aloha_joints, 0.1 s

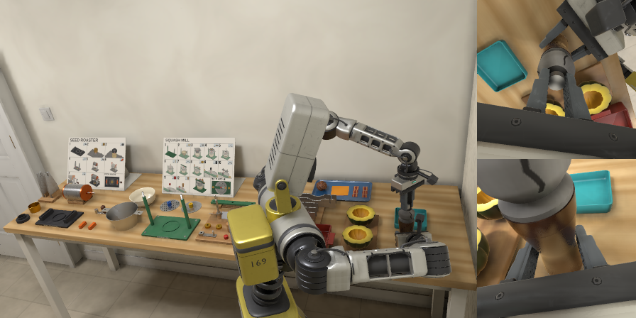R joints 85 9 -125 74 -127 -13 -142, 512 136 70, 24 87 -43, 97 -26 0, 47. L joints 120 21 -128 81 -57 72 153, 511 131 202, 0 0 -100, -95 -31 0, 20. Torso joints 406. Base. Camera -162 -960 1080, 9 89 -45, 97 -18 -16
[2.093, 0.366, -2.235, 1.408, -0.988, 1.251, 2.671, 0.18, 1.491, 0.150, -2.180, 1.289, -2.221, -0.235, -2.473, 0.43, 0.406, 0.000, 0.000, 0.000]

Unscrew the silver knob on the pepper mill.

[2.107, 0.356, -2.260, 1.409, -0.966, 1.237, 2.853, 0.00, 1.490, 0.150, -2.179, 1.290, -2.221, -0.234, -2.474, 0.34, 0.406, 0.000, 0.000, 0.000]
